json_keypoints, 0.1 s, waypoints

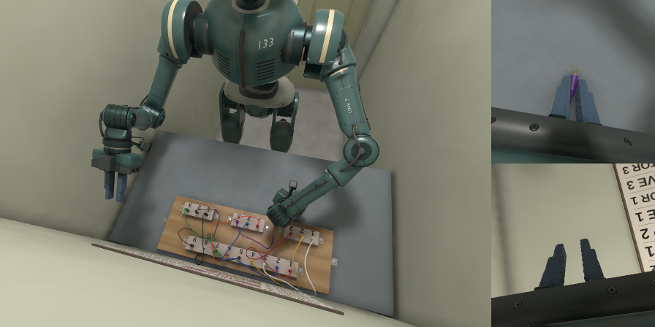R 576 -254 324, 82 0 -57, 0 100 0, 22. L 364 243 16, -62 29 -73, 42 91 1, 9. Base. Camera 672 170 906, -41 -16 -90, -24 97 -6
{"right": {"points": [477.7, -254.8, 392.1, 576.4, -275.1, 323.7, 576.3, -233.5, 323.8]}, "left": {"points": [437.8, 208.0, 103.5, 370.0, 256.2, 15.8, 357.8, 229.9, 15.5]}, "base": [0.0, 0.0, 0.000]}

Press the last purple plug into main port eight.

{"right": {"points": [478.0, -253.5, 391.2, 576.7, -273.8, 322.7, 576.6, -232.2, 322.8]}, "left": {"points": [448.7, 188.8, 181.6, 393.0, 228.0, 82.3, 384.9, 209.8, 81.6]}, "base": [0.0, 0.4, -0.001]}
